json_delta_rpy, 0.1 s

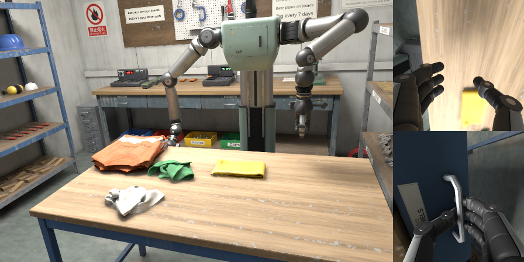R 337 -479 690, 83 0 -55, -55 1 -83, 0, tips 0 -3 141, 23 3 144, 0 8 146, -23 3 144. L 488 288 974, 0 -1 -100, 100 0 0, 50, tips 0 35 145, 23 -33 147, 0 -33 147, -23 -33 147. Base. Camera 1811 299 1449, -88 -34 -33, -33 94 -8

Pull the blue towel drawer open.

{"right": {"position": {"x": -1.7, "y": -0.5, "z": 0.0}}}
